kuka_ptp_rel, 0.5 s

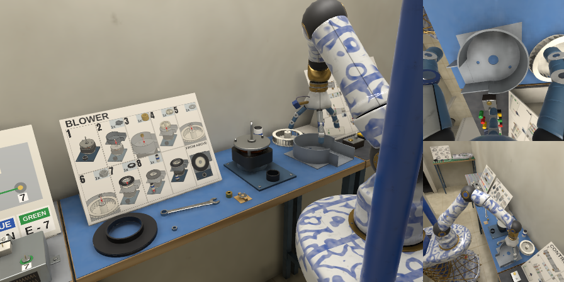R joints -13 39 -43 94 29 60 -14, 527 -150 913, -1 0 -100, 90 -43 -1, 142, tips 0 -93 140, 81 46 140, -80 47 140. Torso joints 493. Base. Camera -359 518 1351, 88 -28 -39, -33 -94 -7

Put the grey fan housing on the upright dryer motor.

PTP_REL {A1 1.65, A2 2.61, A3 2.76, A4 2.36, A5 2.45, A6 -5.25, A7 -2.35}
